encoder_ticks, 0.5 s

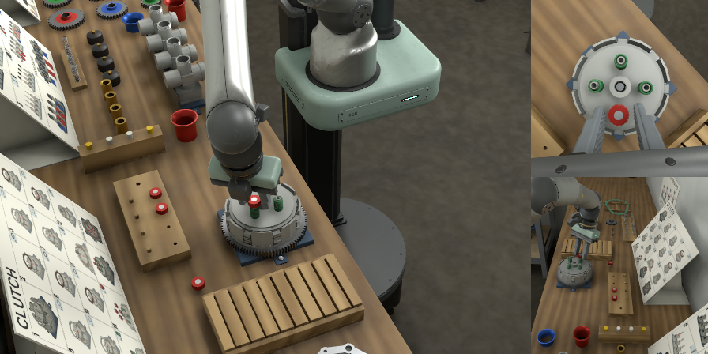R joints 74 43 47 92 -29 77 -162, 397 -337 109, -24 19 -95, 61 79 0, 32. Torso joints 483. Base. Camera 1284 -608 1024, -69 23 -68, 36 93 -5
2893,2540,2584,3096,1720,2924,210,32,483,0,0,2048

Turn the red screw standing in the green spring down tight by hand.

3000,2455,2660,3255,1652,2690,153,32,484,0,0,2048
